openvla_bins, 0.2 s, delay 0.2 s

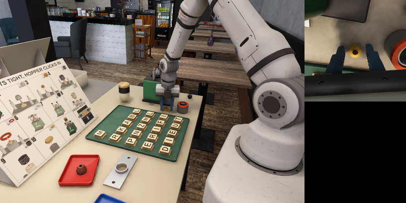R 71 33 992, -2 88 47, 100 5 -5, 38. Base. Camera 500, 2 -89 -46

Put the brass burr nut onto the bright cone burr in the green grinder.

128 128 128 128 128 128 26 128 128 128
